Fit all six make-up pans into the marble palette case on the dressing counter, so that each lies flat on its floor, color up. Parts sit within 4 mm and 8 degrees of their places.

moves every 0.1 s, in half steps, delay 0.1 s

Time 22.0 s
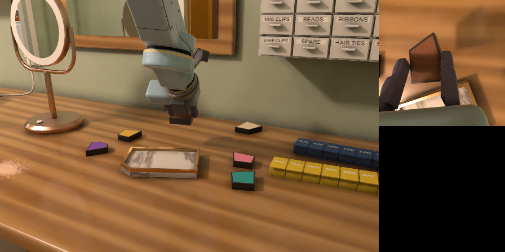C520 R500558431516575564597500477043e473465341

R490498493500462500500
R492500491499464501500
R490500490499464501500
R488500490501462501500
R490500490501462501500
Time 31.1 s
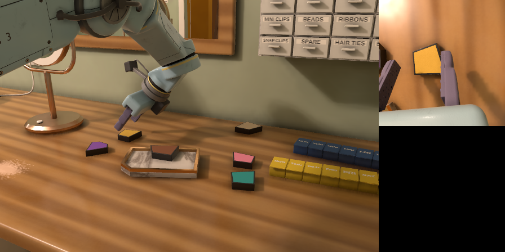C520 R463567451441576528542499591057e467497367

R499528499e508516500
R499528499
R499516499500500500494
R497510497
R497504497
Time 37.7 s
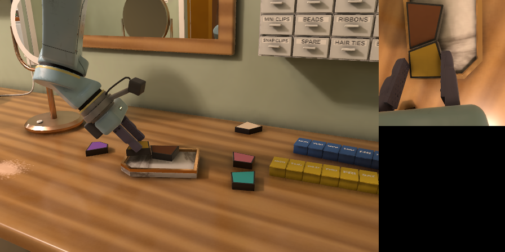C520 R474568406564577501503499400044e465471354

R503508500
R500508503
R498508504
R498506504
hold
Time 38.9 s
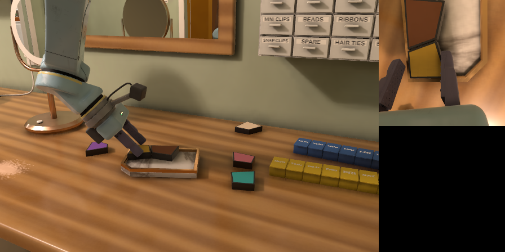C520 R474570407564577501503499400051e465473355

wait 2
R501500499
R500496497
R497488497500504500500
R493480501500508503500
R489476505500514506500
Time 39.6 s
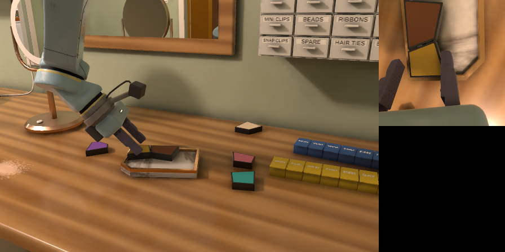C520 R473569407564577500501500400051e465472355

R484476507500522506504
R479482509501530507500
R474486511501534510500e497512511
R473490509501534510500e498516513
R474492511503536509500
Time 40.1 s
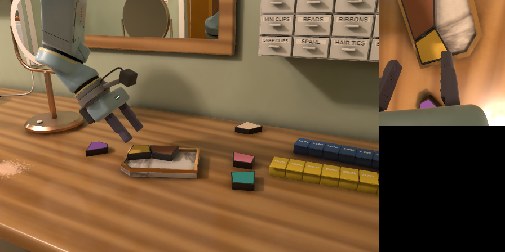C520 R468563409556581486477500403055e462471356

R473494512503536509500
R476496512503536509500
R474498513505534509500
R474498513505534509500
R474498513504534507500
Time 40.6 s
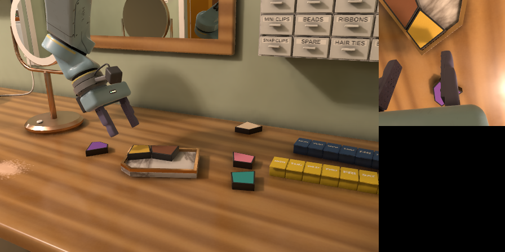C520 R460562413541587472443500418055e461476361

R474500513505536509500e503520511
R473500515507536507500e505520509
R476502515507536507500e505520509
R473504515508534506500e503518509
R476504515508534506500e504516507
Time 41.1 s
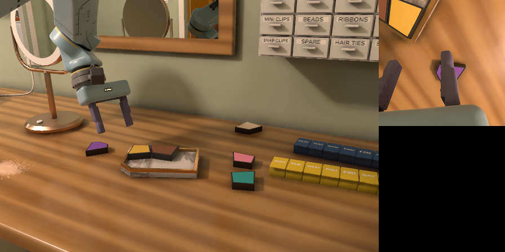C520 R453562417524591466419499441055e461481363

R476506515508534506500e504516507
R476506515507536504500e505516506
R474506516508536503500
R475510518510534505500
R477512516510534505500
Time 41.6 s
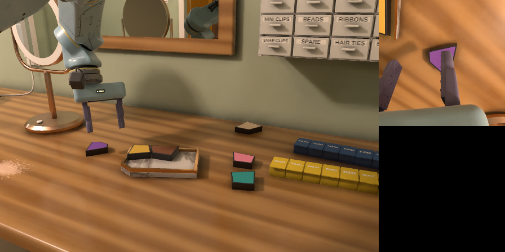C520 R446564421509594468404499470055e462485365

R480514516510534502500
R483518514508528500500
R486522511506520500500
R491514505
hold
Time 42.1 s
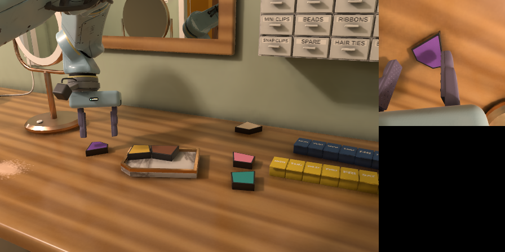C520 R442568424502596473400500492055e463489366

R500500500
hold
R500502500
R500514500
R500528500
R500528500
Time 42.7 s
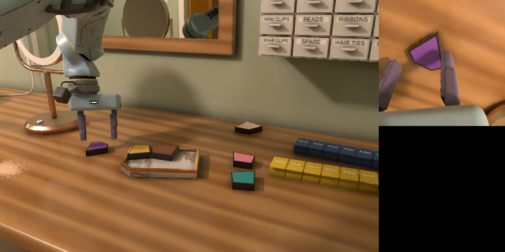C520 R442571424502596473400499492055e463491367

R500518500500500500494e508516500
R503508500
hold
R503500500
R501500499500500500491
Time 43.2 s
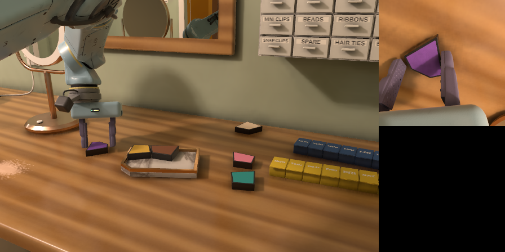C520 R442574424502596473400499492049e464493367

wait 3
R500500500500500500497
R500500500500500500497
hold
hold
R501486499500498500500
R503474497500492500500
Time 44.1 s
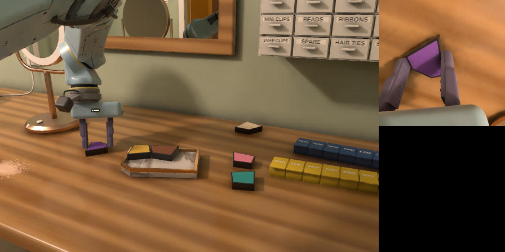C520 R442573424502596473400499492042e464492367

R506470492500484500500
R509472489500476500500
R513474485500470500500
R515476483500464500500
R515480483500464500500
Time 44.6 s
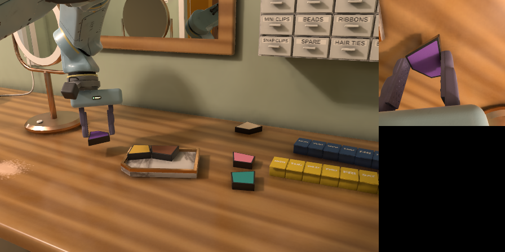C520 R445566421508596474405499468042e465485363

R516484482500462500500
R516488482500462500500e513484482
R516488485500464500500
R517490486500464500500
R519490485500462500500
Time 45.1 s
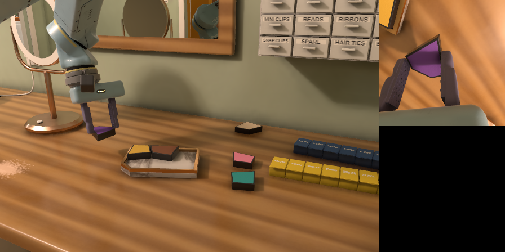C520 R449562416517596479422500437042e467479358

R517492484500464500500
R517494484500464500500
R517494486500464500500
R519494488500462500500e516488479
R519496488500462500500
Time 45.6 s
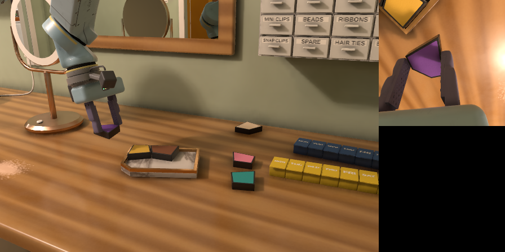C520 R454560412523596486449500414042e470474353

R519496488500462500500
R516494488500464500500
R517496489500464500500
R519498488500464500500
R517498489500464500500e519494474
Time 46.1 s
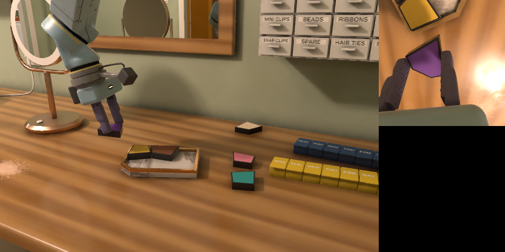C520 R459559409526596494478499402042e473471348

R519498491500462500500
R519500491501464501500
R519498491501464501500
R519500491500464500500
R517500492500462500500
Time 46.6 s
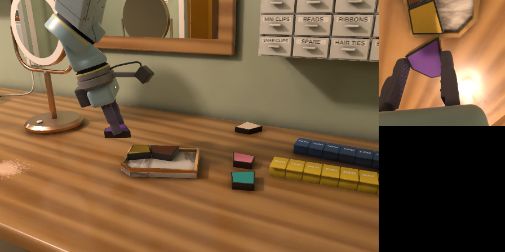C520 R464559406527596504517500401042e478469340

R516500493500462500500e521498475
R516500493500464500500e522500477
R516502493500464500500e521500475
R516502493501464501500
R517502495501464501500
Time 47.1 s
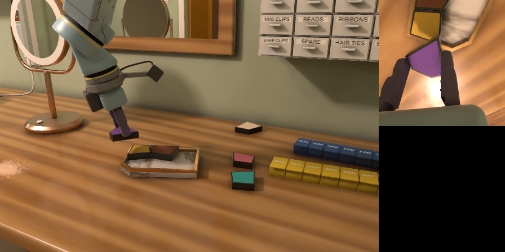C520 R469559404523596514550500413042e483468333

R516502493500462500500
R514504495500464500500
R514504495500464500500
R514504495500464500500e523512475
R514504495500464500500
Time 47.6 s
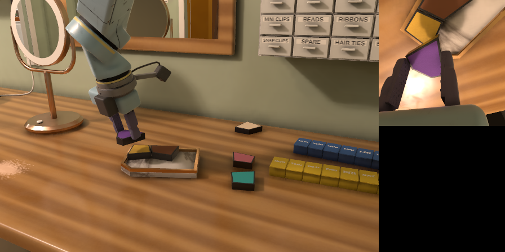C520 R472560403518596520574500433042e487469328

R514506495500462500500
R513508496500462500500
R511510495501464501500
R510512496501464501500
R510514496500464500500e523522484
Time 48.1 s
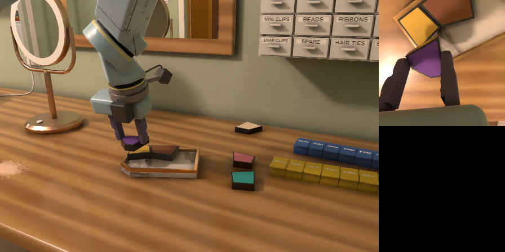C520 R476563402509596526594501467042e494473321

R509516497500470500500e520524489
R506520497500478500500e516520493
R503512497500488500500
R500504500
R500500500
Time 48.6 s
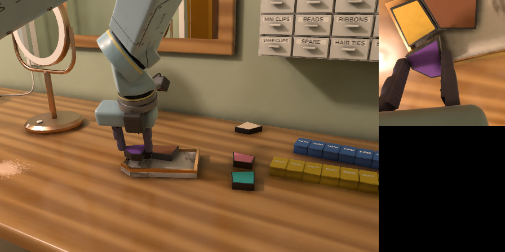C520 R477566401504596527599501484042e497477320

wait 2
R500502500
R500506500
R500510500
R500512500
R500510503
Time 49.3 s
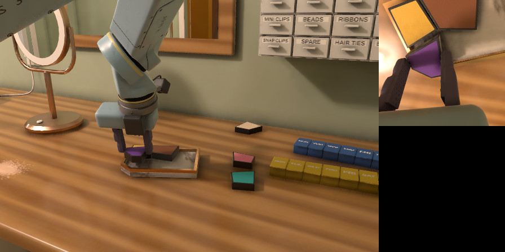C520 R477567401504596527599501483042e497478320

R501508504
R501508504500502500500
R501508501
R497508500
R497508500500498500500
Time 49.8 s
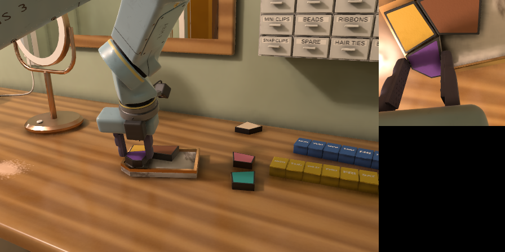C520 R478570402504596527598501482042e497480322

R497506500
hold
R499502501
hold
R500502500
hold
R500502500500500500507
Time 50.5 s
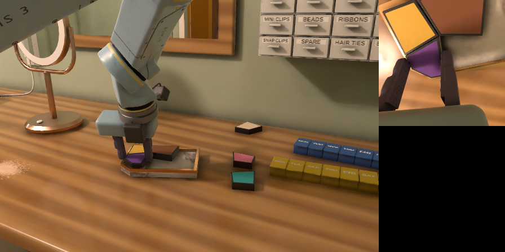C520 R477571402504596527599500483042e497480322

hold
hold
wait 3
R500500500
R503496500
R506488497497504500500
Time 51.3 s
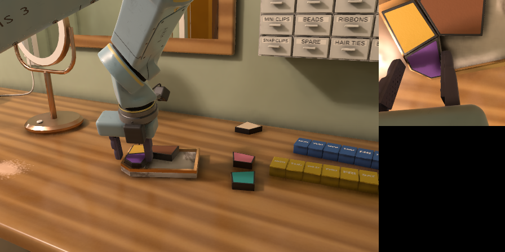C520 R477571402504596527599500483050e497480322

R510480496494508500500
R517478492491514503500
R524478488489520503509
R532482484487526504500e500494492
R537484481486530505500
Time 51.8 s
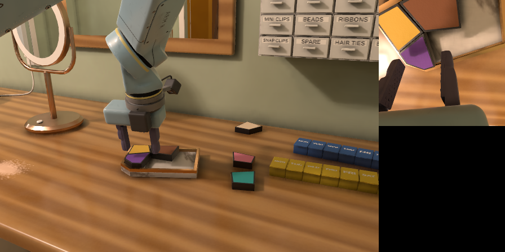C520 R483565399506598518595500468059e496477320

R542488480489534505500
R539490480490534504500
R539494480491534503500
R540496479496536501500
R540496479500536500500
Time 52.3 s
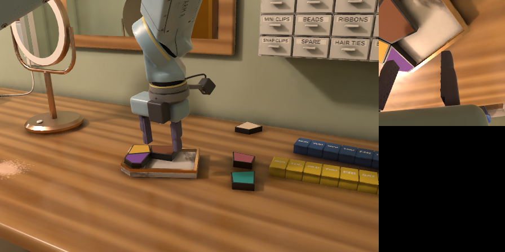C520 R492563394506599508582500442059e496475318

R540496479501536499500e506498480
R537498481503534497500
R536500480504536493500
R536500480506536492500
R534500481506532489500
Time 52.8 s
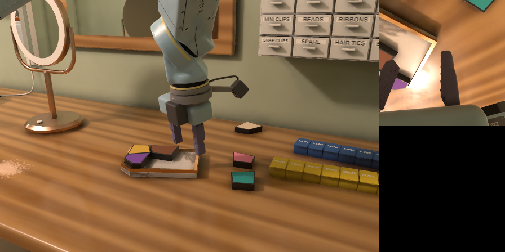C520 R504563388513599508554500416059e497473313

R533500483506530486500
R532500484508532485500
R530502485508530482500e492488500
R530502485506528480500
R527504485506528478500
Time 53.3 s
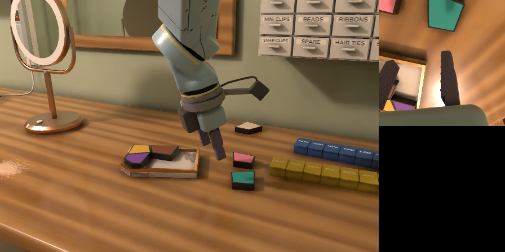C520 R513563384530595508528500404059e494469312

R526504487505528476500
R524506488503526477500
R524508488502526476500
R524508488502524473500
R521510491502522473500
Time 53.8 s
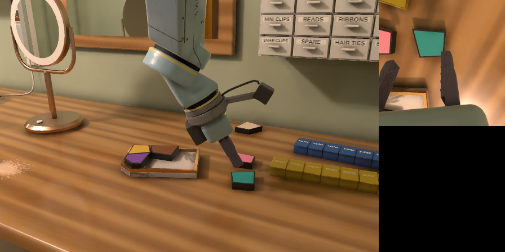C520 R520565380552585501503500400059e490467319

R517514492501518477500
R511516495498514483500
R506512497499508490500
hold
hold
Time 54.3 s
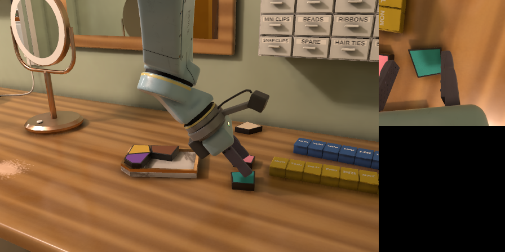C520 R523568379562578495492500400059e489469326

hold
R500514500
R500528500499498501500e514522506
R500528500
R500518500500498500493
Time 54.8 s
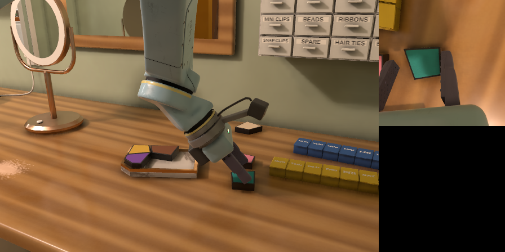C520 R523572379562578495493499400059e491472326

R500508503
R501502504
R500500503
hold
R500500500500502500492
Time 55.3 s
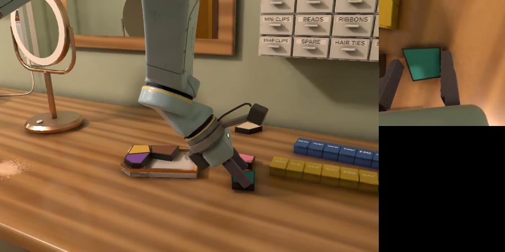C520 R523573380562578495493500400052e491473327

hold
hold
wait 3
R500488500
R496472501500498500500
R484454507
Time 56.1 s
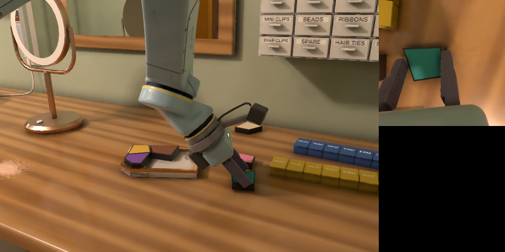C520 R523571380562578495493500400045e490471327

R470444518500496500500e473462495
R445448530500494500500e469466505
R425460537500492500500e463472519
R414484546500490500500e464486534
R417508543500490500500e472504543
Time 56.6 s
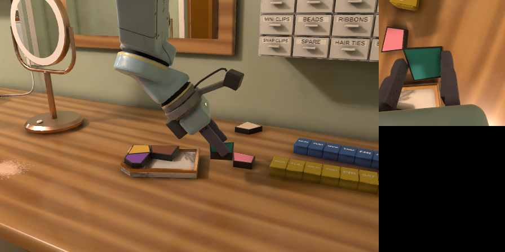C520 R509559387563578499499500400045e481463330

R435530534500492500500e486518543
R460536519500494500500
R483524508
R494508503
hold
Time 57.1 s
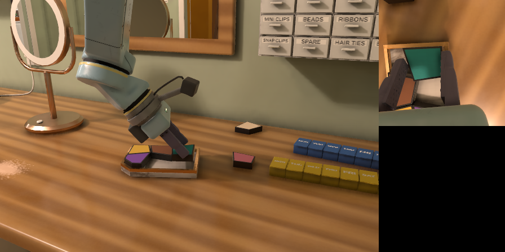C520 R496565393562578502504500400045e479467337

hold
hold
R500504500
R500508500
R500510500
R500510500
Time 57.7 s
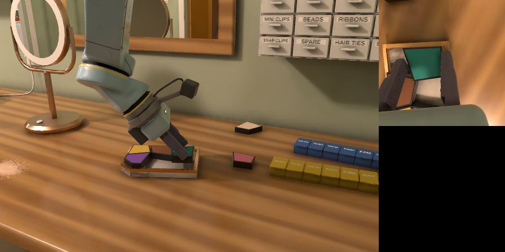C520 R496566393562578502504500400045e479468338

R500510503
R500508506
R500508503
R500508500
R501508499
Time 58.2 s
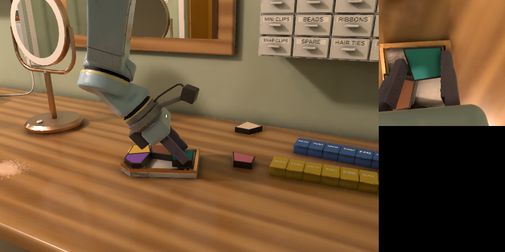C520 R496568393562578502504500400045e480469339

R501508499
R501506499
hold
R500502500
hold
hold
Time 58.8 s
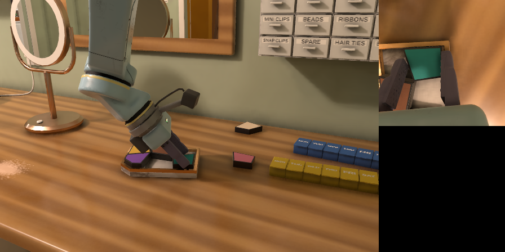C520 R497570393562578502504500400045e480470339

R500502500499500501507
hold
R500500500
hold
hold
hold
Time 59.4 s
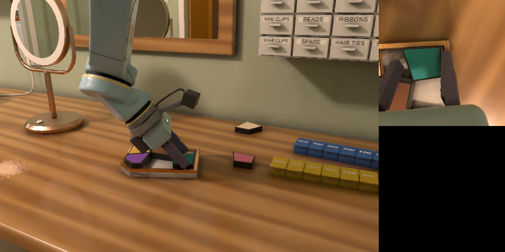C520 R497570393562578502504499400052e480470339

R500500497
R502498496
R503488497500502500500
R506476500500504500500
R520468506500510497500e497490491
R534466509500518497500
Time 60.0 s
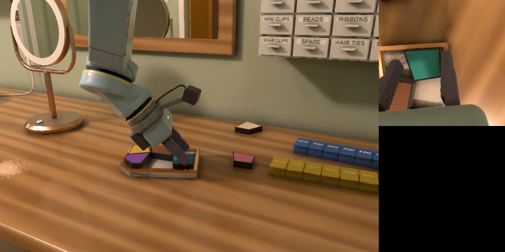C520 R498567393562578501502499400052e479468338

R548474513500526500500
R555482514500528500500
R558494514499530499500
R556500516500530497500
R555508517500530497500
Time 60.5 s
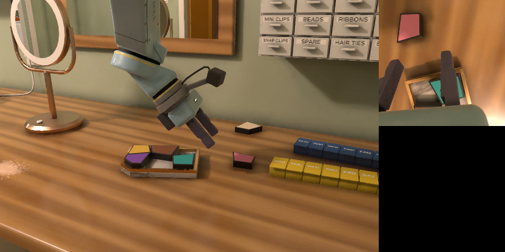C520 R511562397561578485477499403052e480473341

R556516516500530497500
R543524514499524499500e513550526
R531528509499516499500
R515518505
hold
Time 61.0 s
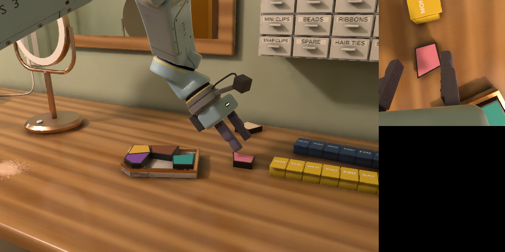C520 R523567400557577471456499410052e483484348

R500498500501500499500
hold
hold
R500514500
R500528503
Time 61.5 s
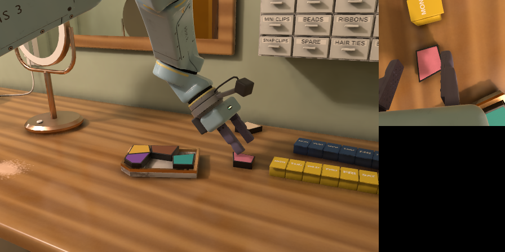C520 R523567400558577472456500410052e483485348

R500528503
R500518500500500500493
R501508501
R503504503
hold
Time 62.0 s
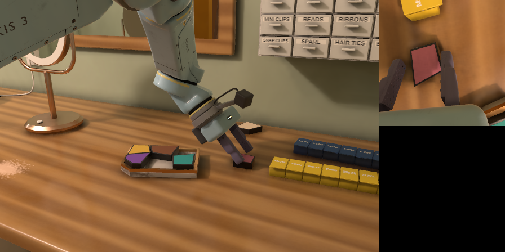C520 R523572401558577472456500410045e483488349

hold
R500500500500500500491
hold
hold
hold
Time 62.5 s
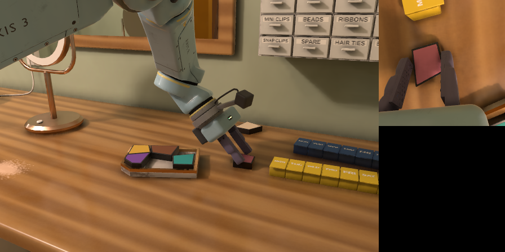C520 R524573401558577472456500410039e483488349

hold
hold
R500486500500496500500
R497472500500492500500
R494464500500484500500
R491464503500476500500
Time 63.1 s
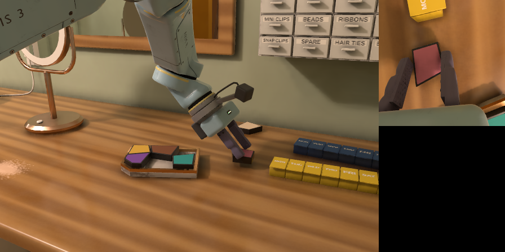C520 R523569401559577474460500408038e483485348

R490468504500470500500e502464468
R487472504500464500500
R487480504500462500500
R486482505500462500500
R487488507501460501500
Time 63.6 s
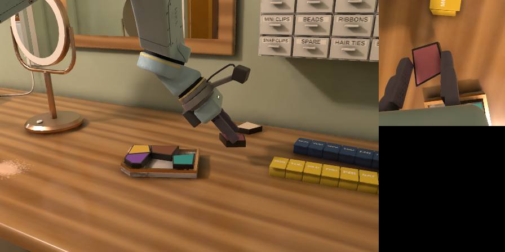C520 R520561402565576496495500400038e483473339

R487490504501462501500
R487492504500462500500e511482468
R487492507500462500500e514486468
R486494508500462500500
R486496508500462500500
